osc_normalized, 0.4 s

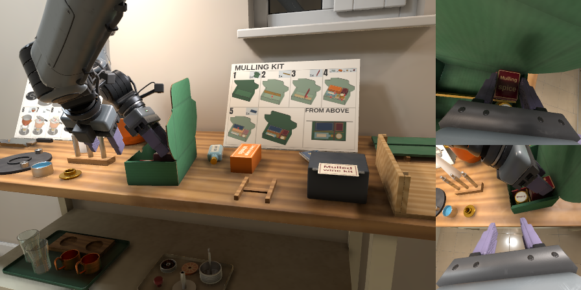R 102 5 131, 19 60 -78, 89 -44 -12, 50. L 243 64 84, 51 -37 -78, -45 -88 13, 49. Base. Camera 137 -738 336, 28 91 -30, 95 -31 -6

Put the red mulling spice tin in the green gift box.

[0.000, 0.000, 0.000, 0.000, 0.000, 0.000, -0.06, 0.002, 0.003, -0.101, 0.000, 0.000, 0.000, -0.37, 0.000, 0.000, 0.000]
